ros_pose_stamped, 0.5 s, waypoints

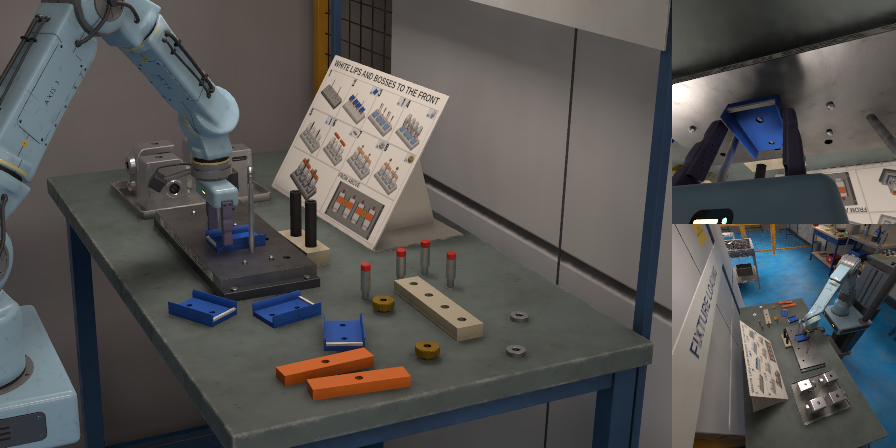R 503 277 62, 1 -1 -100, 1 100 -1, 66. Base. Camera -53 -1456 707, 39 86 -33, 91 -41 0
pose: {position: {x: 0.5035, y: 0.2773, z: 0.0616}, orientation: {x: 0.003, y: 1.000, z: -0.005, w: 0.004}}
gripper: {position: 0.0657}
base: {forward: 0.0000, left: 0.0000, turn_left: 0.000}

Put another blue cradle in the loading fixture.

pose: {position: {x: 0.4741, y: 0.2013, z: 0.0877}, orientation: {x: -0.064, y: 0.998, z: -0.003, w: 0.016}}
gripper: {position: 0.0686}
